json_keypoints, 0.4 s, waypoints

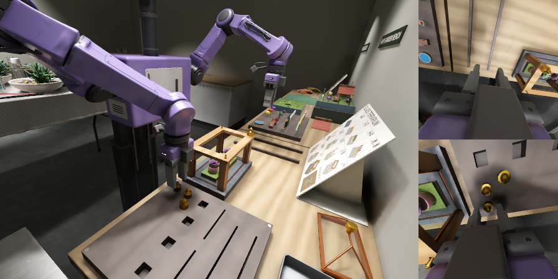R 384 -222 40, 0 0 -100, 2 -100 0, 38. L 482 256 201, 0 0 -100, 2 -100 0, 38. Base. Camera 689 -560 392, -47 77 -43, 84 54 7
{"right": {"points": [384.2, -221.7, 160.2, 383.7, -192.6, 40.2, 384.7, -250.5, 40.1]}, "left": {"points": [482.3, 257.0, 320.8, 483.0, 227.4, 200.9, 481.9, 285.6, 200.6]}, "base": [0.0, 0.0, 0.000]}

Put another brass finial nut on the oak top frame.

{"right": {"points": [384.8, -221.7, 134.9, 384.5, -192.3, 15.0, 385.5, -250.2, 14.8]}, "left": {"points": [482.6, 257.1, 320.8, 483.2, 227.5, 201.0, 482.1, 285.7, 200.7]}}
